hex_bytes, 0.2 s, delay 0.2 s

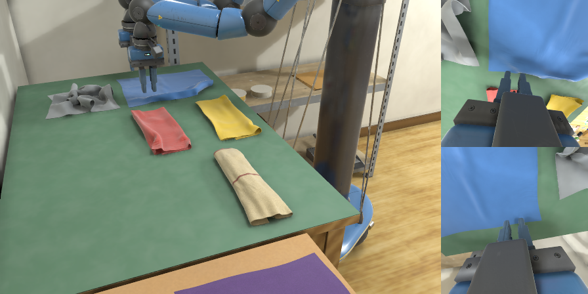R -295 461 1348, -3 100 -1, -95 -3 -33, 18. L -223 461 1153, -3 100 -1, 94 3 33, 19. Base. Camera 1312, -1 50 86, 100 2 0

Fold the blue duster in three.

8356187E1800800800AE480E9D87E880F7E57FDADE800800800
